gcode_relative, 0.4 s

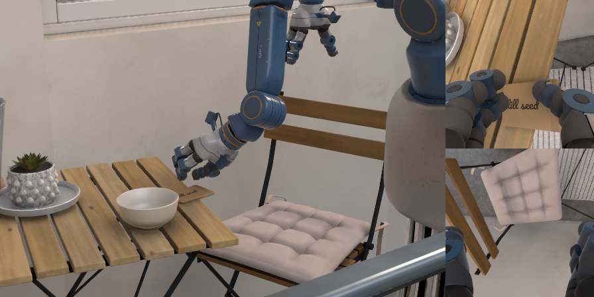R 495 57 956, 0 0 -100, 0 100 0, 115, tips 0 -72 116, 15 70 117, -15 70 117. L 433 441 753, 64 39 -66, 10 -89 -44, 26, tips 0 25 116, 15 -24 118, -15 -23 118. Camera -843 1237 1261, 79 -54 -29, -57 -82 -2

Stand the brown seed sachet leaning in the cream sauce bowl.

T2 G91 G1 X-29.2 Y-13.1 Z0.9 A6.0 B3.3 C4.0 S25.9
